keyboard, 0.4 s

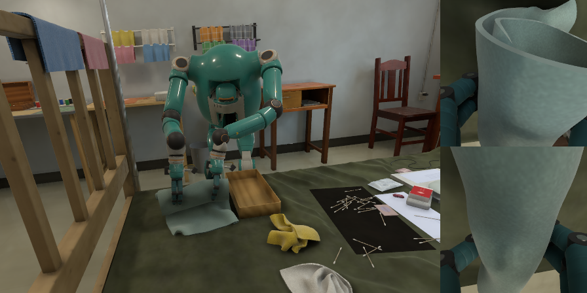R -206 504 867, -7 97 -21, 23 -19 -95, 34, tips 0 -30 146, 12 22 147, -12 20 147. L -67 505 896, -22 95 -23, 23 -18 -96, 45, tips 0 34 146, 12 -27 146, -12 -30 147. Base. Camera 597, -2 32 95, 100 6 0

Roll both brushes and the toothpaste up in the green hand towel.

R> a5 f35 w26 i3 x1 L> a5 f34 w26 i3 j1 x4
